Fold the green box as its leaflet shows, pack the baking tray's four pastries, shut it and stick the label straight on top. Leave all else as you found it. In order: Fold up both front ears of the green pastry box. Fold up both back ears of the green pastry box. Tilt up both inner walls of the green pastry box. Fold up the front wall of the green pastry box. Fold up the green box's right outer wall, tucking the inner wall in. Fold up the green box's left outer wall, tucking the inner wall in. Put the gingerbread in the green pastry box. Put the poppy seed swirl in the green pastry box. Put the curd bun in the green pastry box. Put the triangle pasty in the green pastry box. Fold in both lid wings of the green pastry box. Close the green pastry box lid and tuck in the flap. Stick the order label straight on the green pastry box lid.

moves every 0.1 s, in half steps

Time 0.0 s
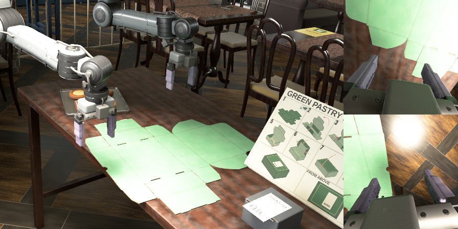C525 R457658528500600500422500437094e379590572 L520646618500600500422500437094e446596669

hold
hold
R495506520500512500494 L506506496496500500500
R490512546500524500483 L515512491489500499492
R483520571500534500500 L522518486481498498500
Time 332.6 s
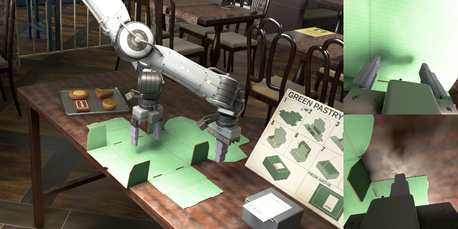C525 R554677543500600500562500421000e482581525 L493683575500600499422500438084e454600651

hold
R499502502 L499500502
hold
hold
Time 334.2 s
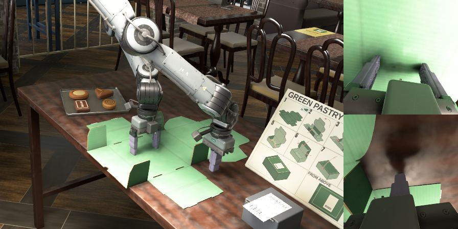C525 R551688547499600502562503421000e484579531 L492692576500600500421500438084e457598648

hold
hold
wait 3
R502498496
hold
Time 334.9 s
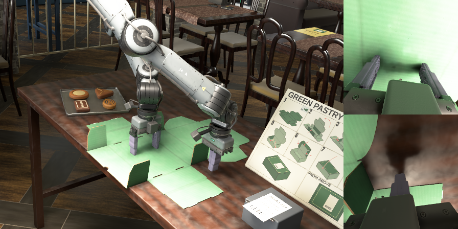C525 R550688547499600502562503421000e484579531 L492692576500600500421500438084e457599648

hold
hold
R496484505503500503500
R488466512505500504500
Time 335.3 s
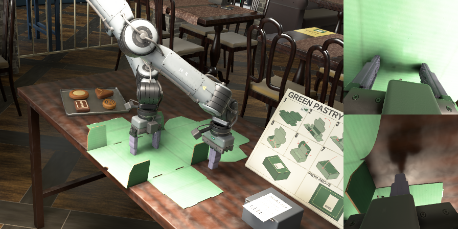C525 R550686548497600504562505422000e484580530 L492692576500600500421500438084e457599648

R480458519505502504500
R471456531506500505500
R464462545508500506500
R456476552507500508500
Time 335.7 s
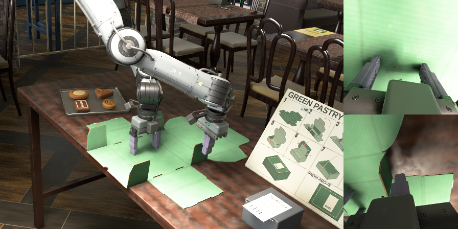C525 R543677556494599509561511422000e476585527 L492692576500600500421500438084e457599649

R452496562507500508500
R451514559508500506500
R455534554510500507500
R461548546507500508500
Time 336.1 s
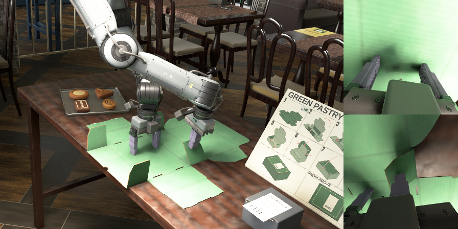C525 R533682569488598515560519423000e471589532 L492692576500600500421500438084e457599648

R474552532505500504500
R485548519
R495528506
R500506500
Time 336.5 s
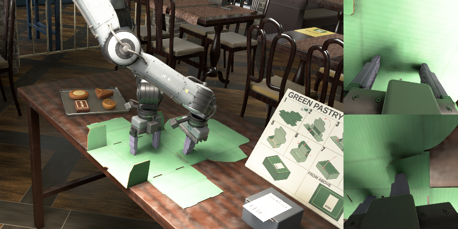C525 R530690573487598517560521423000e472589536 L492692576500600500421500438084e457599648

R503484495
R502466492
R503448488502500496500
R506434483504500491500
